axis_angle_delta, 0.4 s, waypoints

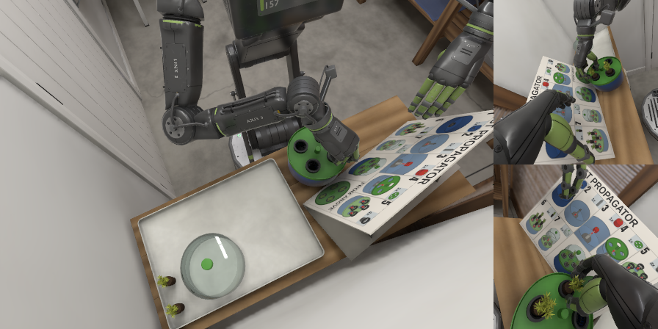R 404 30 119, -2 1 -100, 72 69 -1, 32, tips 15 23 124, 24 70 125, 6 71 125, -9 40 66, -21 39 60. L 363 249 218, 1 1 -100, -60 80 0, 96, tips 15 12 123, 21 -106 124, 4 -106 125, -13 -107 122, -28 -104 102. Base. Camera 654 -213 811, -38 2 -93, 27 96 -9

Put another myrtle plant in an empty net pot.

right position: 0.2 -1.0 5.3; rotation: 0.17 0.03 -0.98 1.2; gripper: 3.8; thumb: 0.0 -0.4 0.0; index: 0.0 0.3 0.0; middle: 0.0 0.3 0.0; ring: 0.0 0.0 0.0; little: 0.0 0.0 0.0
left position: 0.0 0.0 0.0
base: 0.0 0.0 0.0
